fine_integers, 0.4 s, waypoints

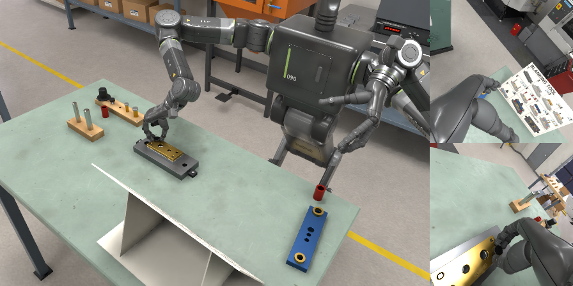R 445 -336 68, -1 0 -100, 48 -88 0, 17, tips 15 29 125, 24 61 126, 6 61 125, -10 43 56, -22 42 51. L 405 215 368, 56 -68 -47, -55 -73 40, 96, tips 15 12 123, 21 -106 124, 4 -106 125, -13 -107 122, -28 -104 102. Base. Camera 1087 369 816, -63 -45 -63, -61 79 5
44452,-33579,6788,-30405,-7846,79,1745,1478,2852,12463,2407,6074,12569,633,6119,12526,-1003,4293,5594,-2195,4210,5084,40526,21516,36799,22060,-4576,10561,9600,1502,1198,12309,2111,-10564,12424,399,-10618,12530,-1256,-10691,12154,-2815,-10436,10223,0,0,0

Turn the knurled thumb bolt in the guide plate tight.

44313,-33632,6873,-24396,-19698,-42,2540,1467,2486,12369,2403,6507,12574,634,6574,12533,-1015,4320,5582,-2159,4210,5077,40420,21425,37006,22050,-4595,10615,9600,1500,1195,12310,2112,-10562,12425,400,-10616,12531,-1257,-10692,12153,-2816,-10435,10223,-5,-3,2
